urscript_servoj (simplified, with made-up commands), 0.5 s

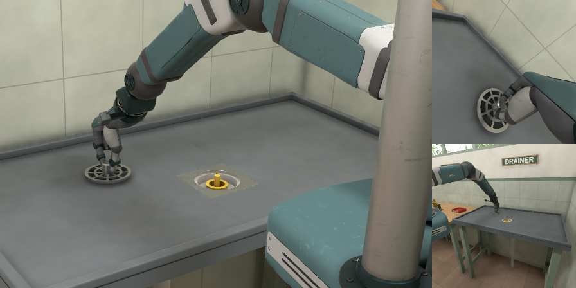R joints -14 70 60 13 0, 776 192 877, 0 0 -100, 97 24 0, 8, tips 15 30 124, 16 62 125, 7 44 64. Torso joints 721. Base. Camera -514 585 1473, 83 -41 -38, -42 -90 4
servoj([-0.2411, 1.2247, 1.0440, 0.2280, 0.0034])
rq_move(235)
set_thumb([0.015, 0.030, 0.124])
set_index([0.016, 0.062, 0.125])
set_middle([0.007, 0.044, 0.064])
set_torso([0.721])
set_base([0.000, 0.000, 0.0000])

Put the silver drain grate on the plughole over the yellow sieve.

servoj([-0.1710, 1.0437, 1.3130, 0.1374, 0.0019])
rq_move(255)
set_thumb([0.017, 0.044, 0.120])
set_index([0.018, 0.050, 0.121])
set_middle([0.007, 0.044, 0.063])
set_base([0.000, 0.000, -0.0001])
